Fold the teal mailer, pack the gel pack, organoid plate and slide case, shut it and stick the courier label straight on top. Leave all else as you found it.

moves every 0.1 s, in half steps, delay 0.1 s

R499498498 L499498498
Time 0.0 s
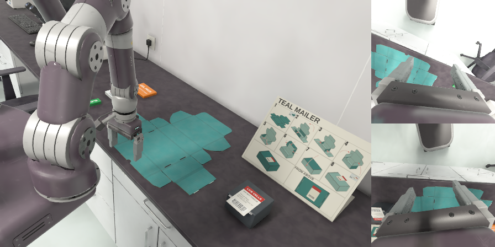C535 R467662434500600499417500556094e462538412 L414642479500600501418500557094e394526447

R499504498 L499504498
R499518498e500518500 L500518497e501518502
R500534497e500536500 L500534497e500536500
R500546497e501546502 L500546497e500546500
R499550498e502550506 L499550498e503548505
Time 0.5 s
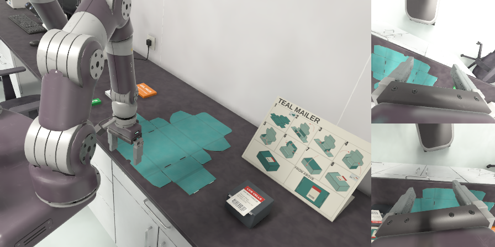C535 R467669434500600499417500556094e462545413 L414649479500600501418500557094e394533448

R499548498e501548504 L499546498e502546503
R499542498e500544500 L499540498e500542500
R500532497e498536494 L500532497e497538495
R500518497e499522491 L500518497e494528492
hold
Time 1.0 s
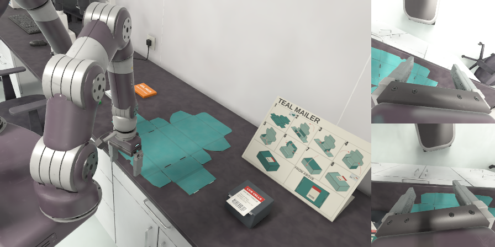C535 R467679434500600499417500556094e462555412 L414659479500600501418500557094e394543447

hold
hold
R499500498
L499500498
B503503496
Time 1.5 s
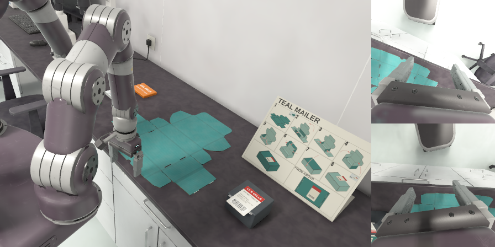C535 R467679434500600499417500556094e462555412 L414659479500600501418500557094e394543447

B511511487
B522522475
B532530464
B539536456
B542539453
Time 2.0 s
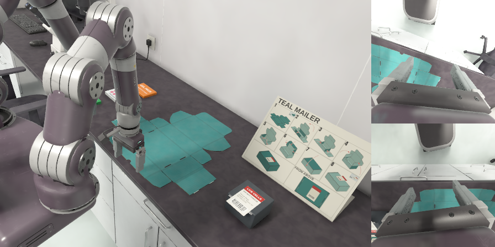C535 R470679444500600500424500565094e463555424 L422659494500600501424500565094e399543465

B542539453
B538535457
B530528466
B520519477
B509509489
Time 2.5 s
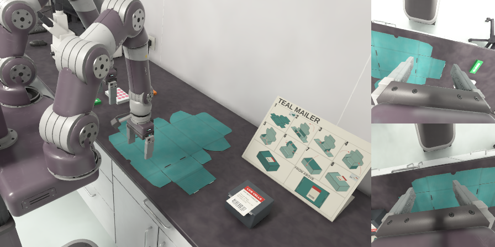C535 R476679460500600499433501575094e466555439 L436659516500600500434500575094e408543489

hold
hold
hold
hold
hold
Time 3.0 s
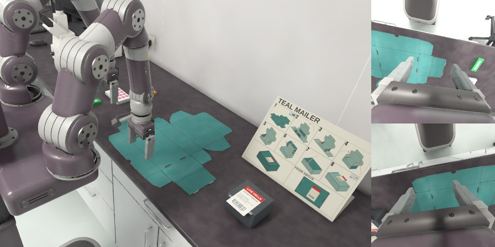C535 R476679459500600500434500575094e466555439 L436659515500600501434500575094e409543490

hold
hold
hold
R536504506497478500486 L520516518501522502486
R575510516496456501472 L542534541501544504472
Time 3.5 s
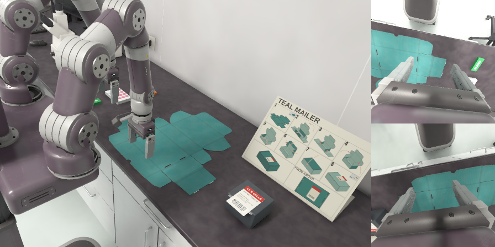C535 R479679459500600499429501571094e468556440 L438660517500600501439499579081e411545491

R594514519496448501500 L553544553499552506500
R593514517494448499486 L553542553501552504486
R591512514494448499500 L550542550501554504500
R588510513496446498486 L548540547501554504486
R589510515496446498500 L548540550502554503500
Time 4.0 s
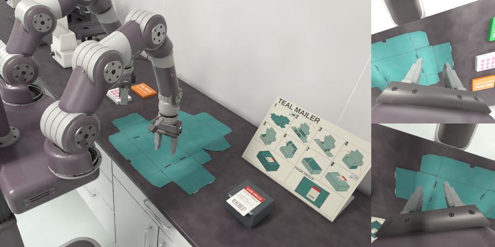C535 R503683465500600494405502530038e482565441 L452672531495600501483498598038e424559502

R590512517496448498487 L549540551502554503486
R592512518494448499500 L551542552502552503500
R593512517494446499491 L550542550502552503492
R590512517496446498500 L549542551501552504500
R589514515496446498500 L548542550501554504500
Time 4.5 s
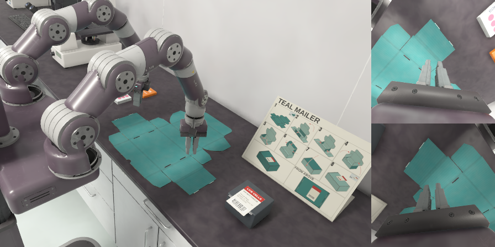C535 R527687470503600491402501481016e493577443 L465683545491600505531498595016e434577510

R584522519496446498500 L546548544502554503500
R578536520496448498500 L542556539502554503500
R559556524496448498500 L536566531502554503500
R536568523496450498500 L528568522502550503500
R515546514498468497500 L515544511501532502500
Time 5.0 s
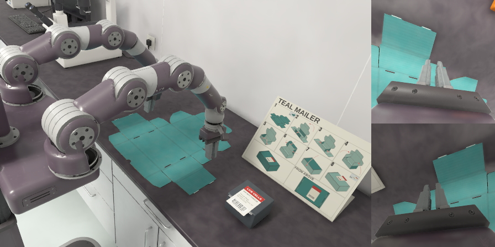C535 R545699476507599489421499438016e500598445 L476699555490599510572500570016e440599514

R503516505
hold
hold
hold
L500500500
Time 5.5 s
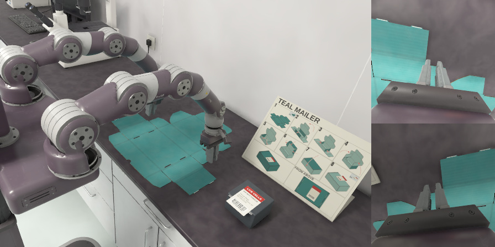C535 R546701477509599490425500434016e500600446 L477701555490599510575500566016e440601514

R502510503500494500500 L501506509500506500500
R505526511500484500500 L505518524502516499500
R505536514500484500500 L506528525502516499500
R501532509 L504528512
R498524501 L501524502
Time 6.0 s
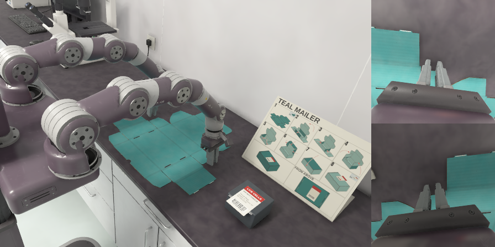C535 R547708479510599490431500428016e500609447 L478706560491599511581500559016e440610515

R497516500 L498516497
R496510498 L498508497
hold
hold
R490502507 L505504489
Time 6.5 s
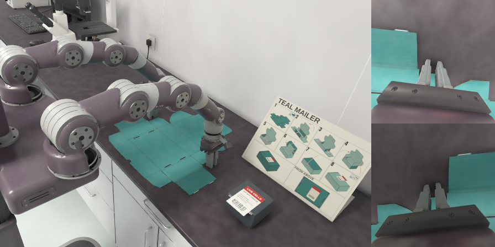C535 R547710479510599491431500428016e500611447 L478708560492599512581499559016e440612515

R485502513 L510502483
R485502513 L512502482
R490500510502500499500 L507502485499502498500
R492500506509500491500 L505500489506502491500
R492498506517500483500 L503498490513500481500
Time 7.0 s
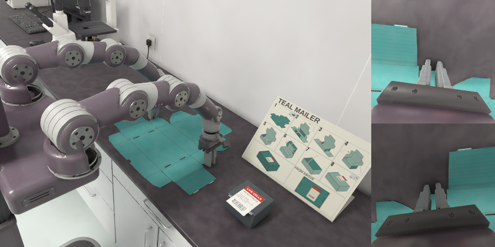C535 R545709481514599492431503428016e499609448 L480708558494599515581496559016e441610514

R492494506518502484500 L502496489513498481500
R492494506516504488500 L502494489508496484500
R492490506511514495500 L504490488502486489500
R489486505508522504500 L504486488495478493500
R487480506506514513500 L505482487487486495500
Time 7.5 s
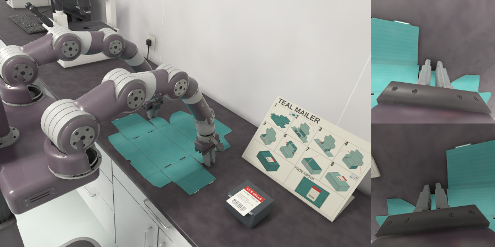C535 R545708481522597500425517436016e498601447 L479706558503597522573483566016e440601513

R487478509507502520500 L510478486480498497500
R486472515503494522500 L513472484478506501500
R482466520501492522500 L518466480478510503500
R474460529502494523500 L525460470477506502500
R465458537505496524500 L533458460474502499500
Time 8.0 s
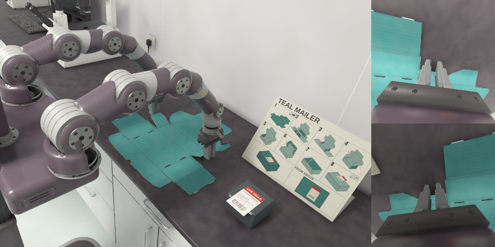C535 R542699484505600501425504435016e500598446 L482697554501600505575496566016e439600515

R455466547511498522500 L540466449477502492500
R453474551518500519500 L545474446480500485500
R451486555520500518500 L547486442480500482500
R449500553520500518500 L546500440480500482500
R451520552515500514500 L543520443484500487500
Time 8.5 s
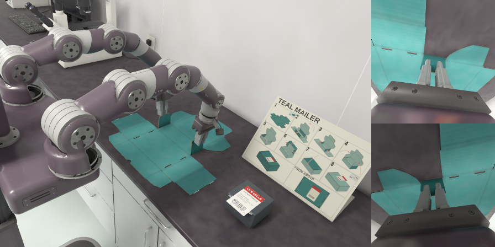C535 R530694498487598514425500434016e497598449 L494693540513598486575500566016e441599512

R454536550509500506500 L540538449
R465550540504500502500 L533552460498500497500
R471556528 L524556468
R484536512 L510536483
R492512503 L501512492
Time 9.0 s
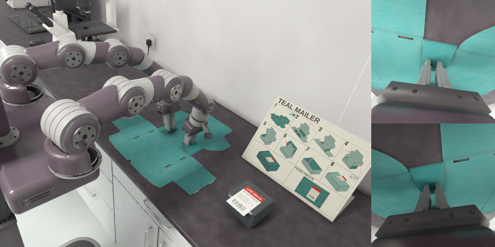C535 R522706507484597518425500434016e494611453 L503705531515597482575500566016e445611508

R499498498
hold
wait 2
R498498497
L496498498
R498498497
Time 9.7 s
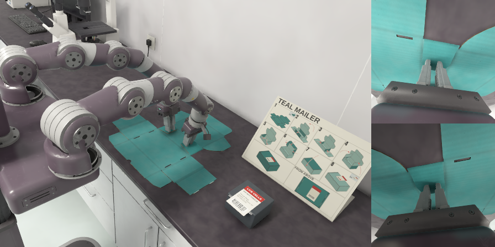C535 R522706507484597518425500434016e494610453 L503705531516597482575500566016e445611508

hold
hold
R507456485 L488456511
R518416470 L476416522
R522406452 L457404526
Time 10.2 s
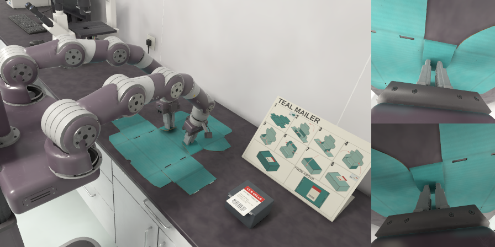C535 R524698505484597518425500434016e495601451 L500696533516597482575499566016e444602509

R520422434 L438420527
R513448417494502495500 L419448524505498507500
R502476403486504490500 L403476515511496512500
R481496398482504488500 L397496497513496515500
R465508399482504488500 L396508478514496517500
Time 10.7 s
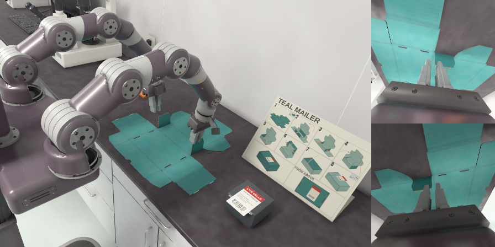C535 R526687483490599512423500436016e495580442 L479685538511599489574500567016e435581511

R453516403484504487500 L396514468516496516500
R447520405484504487500 L397516463516496516500
R446520406484504487500 L401518460513496515500
R447520408482504488500 L401520460513496515500
R448524409482504488500 L400524463516496516500
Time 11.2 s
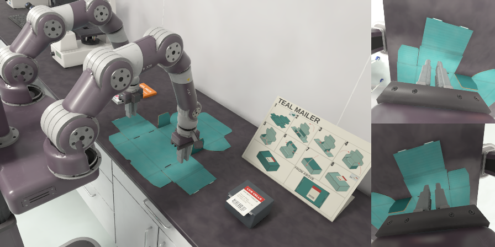C535 R513692458502600497421500439016e490571438 L452690528498600502571500570016e430571506

R451532414485504489500 L406532464515496514500
R467556433490504493500 L428554475510496510500
R482574454494502495500 L452572488505498507500
R494564477 L477564495
R498538494 L493538497
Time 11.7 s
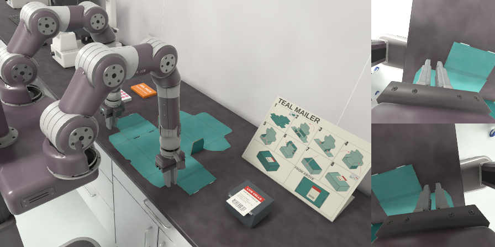C535 R506707442508599489419500441016e488582437 L436705523490599509569500572016e428581505

R497520500 L498522497
R496512498 L498512497
R499506498 L499504498
hold
L500500500
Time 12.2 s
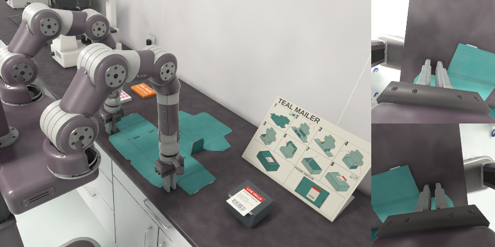C535 R506709443509599489419501441016e488585437 L436708523490599510569500572016e429585505

hold
hold
L500504500
L500506500
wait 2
R492502506 L509504491
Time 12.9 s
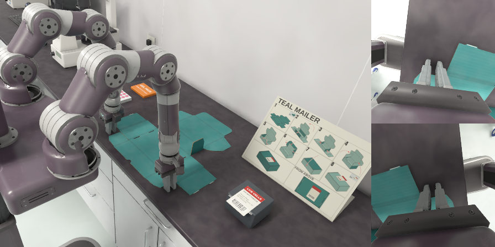C535 R506709443508599489419501441016e489585437 L436708523490599510569500572016e429585505

R484500512 L517502483
R486500512 L516502481
R491500509500500503500 L508500487498500501500
R496498505493500510500 L506498491491500509500
R496496505487500516500 L507496493484502516500
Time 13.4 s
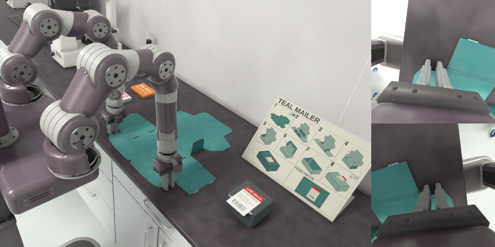C535 R504709444508599487420498441016e489585441 L438708521488599510569501572016e432585504

R495494506487500519500 L505494494482502516500
R493492507492496516500 L506494491484504512500
R492490506498486511500 L506490491488514504500
R493486507506478508500 L507486490492522496500
R491482509513486508500 L507482490494514487500
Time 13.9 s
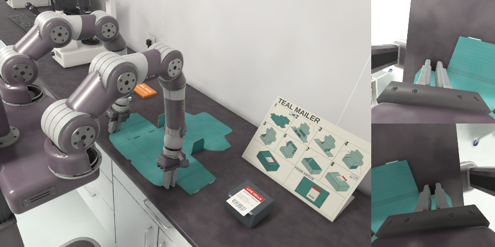C535 R504708445498597477425483436016e492584443 L439707521477597500574518565016e436584507

R488480511517498507500 L511480487490502483500
R485472513517502507500 L513472484490498485500
R483466517513502508500 L515466480489498488500
R474458526513502511500 L524458471487498489500
R465454537515502514500 L532456462485498489500
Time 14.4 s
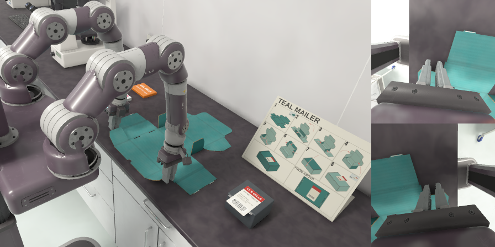C535 R502700447493599488427487433016e491575440 L441699519487599494576514563016e432575507

R456462546516502516500 L540464452482498486500
R454472550517502517500e489486498 L545472449481498484500e505478489
R449486553521502519500 L545486443480498482500
R449502556521502519500 L547502442480496482500
R451522555515502514500 L545522443484496487500
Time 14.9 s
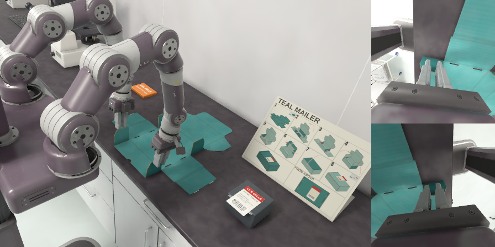C535 R491693460478598503428486432016e487572441 L452692506500598478577514563016e433572503

R455536551507502507500 L542536448490498493500
R463550541 L534550458
R472554530504500502500 L524556468
R484536516 L512538482
L504512492
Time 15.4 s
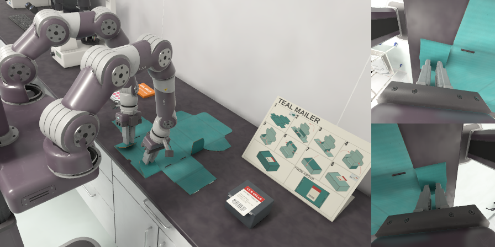C535 R481705470473596508428486432016e484583448 L461704495504596472576515563016e441583499

hold
hold
hold
R509460489 L490460510
R520422476 L480422524
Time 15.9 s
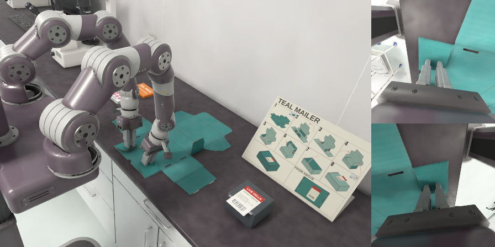C535 R481704470473596509428486432016e484581447 L462704495505596472577514563016e439581500

R533412467 L472412537
R544424459499500498500 L467424550
R566450455494502492500 L465450572508500504500
R582476454490504485500 L468476589516498508500
R589498456487504482500 L472498596519496509500
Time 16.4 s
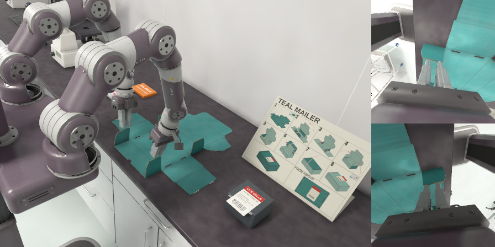C535 R494686461477597508427488433016e488567436 L454685509504597476576512564016e428567505

R593510461487506482500 L475510596520496508500
R595516464489506481500 L478516597521496509500
R595520464488504479500 L481520597521494509500
R595520464488504479500 L482520599521494509500
R594520467488506479500 L481520597521496509500
